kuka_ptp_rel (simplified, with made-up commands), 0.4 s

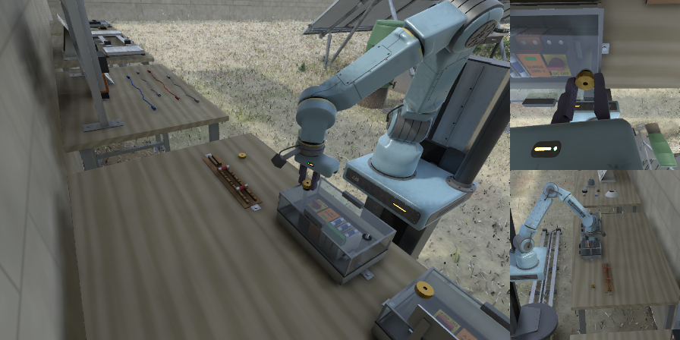R joints -37 35 -48 111 18 58 124, 523 23 111, -1 0 -100, 21 -98 0, 25. Torso joints 508. Base. Camera 954 437 524, -46 -69 -56, -85 53 5

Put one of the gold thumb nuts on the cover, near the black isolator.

PTP_REL {A1 -7.31, A2 5.34, A3 -11.93, A4 1.44, A5 7.34, A6 6.18, A7 29.52}
GRIP(40.8)
